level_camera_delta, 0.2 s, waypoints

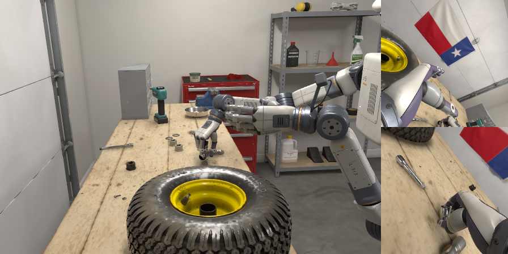R 57 478 1203, 3 100 -4, -81 0 -59, 11, tips 15 28 124, 17 63 125, 7 44 68, -10 42 61, -22 40 55. L 147 199 857, -47 -5 88, 88 -7 47, 96, tips 15 12 123, 21 -106 124, 4 -106 125, -13 -107 122, -28 -104 102. Base. Camera 511, -1 29 96, 100 2 0

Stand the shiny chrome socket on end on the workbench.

R500501495500500500530t500483500i498526500m500499505r500499505l500500503 L500500500 B500500500
